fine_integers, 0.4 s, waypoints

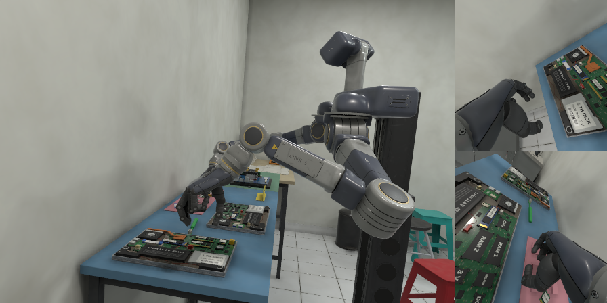R 543 -143 46, -1 1 -100, 27 96 0, 16, tips 17 25 107, 17 69 108, 7 44 74, -10 40 66, -21 39 60. L 434 427 152, 0 0 -100, -98 -20 0, 52, tips 15 -13 124, 24 -80 125, 7 -80 125, -10 -40 66, -22 -39 60. Base. Camera 261 1132 404, 17 -98 -11, -98 -18 7
54259,-14265,4630,-4242,-31028,-74,1579,1747,2529,10658,1735,6854,10752,662,4363,7429,-975,4046,6610,-2100,3936,5970,43395,42674,15212,24329,-19873,-34,5166,1499,-1323,12415,2387,-7990,12517,661,-7988,12540,-1020,-3995,6609,-2164,-3897,5957,0,0,0

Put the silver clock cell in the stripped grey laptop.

62894,-25229,3914,-7505,-30346,-114,1576,1738,2509,10660,1732,6861,10747,661,4364,7440,-977,4047,6608,-2168,3912,5899,43396,42649,15227,24323,-19871,-32,5199,1504,-1265,12415,2385,-7987,12522,664,-7984,12541,-1026,-3987,6612,-2142,-3947,5970,-14,4,-3
